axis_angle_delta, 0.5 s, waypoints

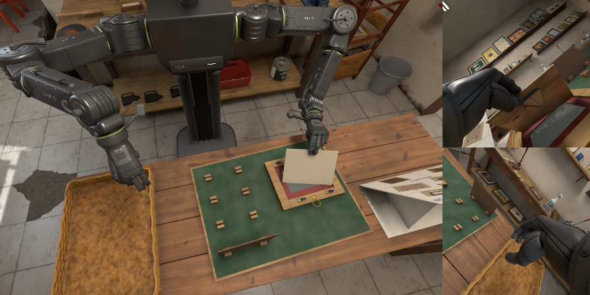R 556 -172 284, 0 0 -100, 95 30 0, 30, tips 13 18 104, 20 61 105, 5 60 105, -8 33 56, -17 33 50. L 476 363 125, 79 -15 -59, -58 14 -81, 0, tips 12 -34 104, 20 -43 105, 5 -43 105, -8 -36 47, -18 -35 43. Base. Camera 795 1 808, -49 6 -87, 14 99 -1

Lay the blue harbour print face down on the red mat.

right position: 0.0 0.0 0.1; rotation: 0.53 0.70 -0.47 0.6; gripper: 2.9; thumb: 0.0 0.0 0.0; index: 0.0 0.0 0.0; middle: 0.1 0.0 0.0; little: 0.0 0.0 0.0
left position: 2.2 -1.5 -0.7; rotation: 0.01 0.02 1.00 12.3; thumb: 0.4 -3.2 -1.9; index: -0.4 1.7 -0.9; middle: -0.2 1.6 -1.0; ring: 0.0 0.0 0.0; little: 0.0 0.0 0.0
base: 0.0 0.0 0.0
